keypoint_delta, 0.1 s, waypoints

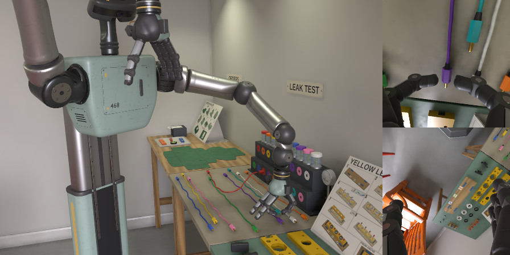R -98 42 876, 0 100 0, 67 0 75, 126, tips 0 -75 145, 23 74 147, 0 74 147, -23 74 147. L 312 600 1241, -6 100 -2, 96 6 27, 20, tips 0 20 129, 23 -103 129, 0 -18 130, -23 -103 129. Base. Camera 628, -1 20 98, 100 4 0

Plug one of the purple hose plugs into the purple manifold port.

R500500500501501499501500499 L495519508505501499496500499t500500500i500501500m500499500r500501500 B500500500
